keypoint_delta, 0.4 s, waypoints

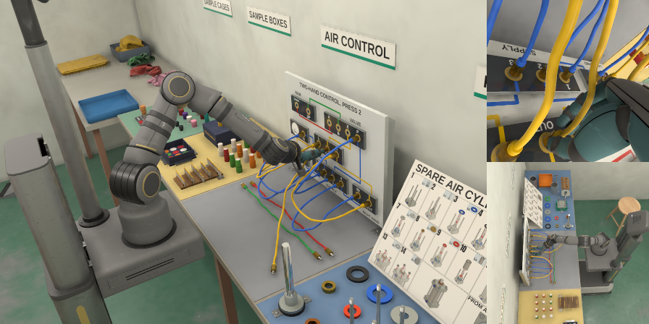R 151 702 1303, 92 8 38, -34 64 69, 14, tips 13 26 104, 17 53 105, 3 53 105. Base. Camera 881, -6 48 88, 99 12 0

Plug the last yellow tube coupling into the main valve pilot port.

R488500494502494494496505506t499495501i501504501m501505501 B500500500
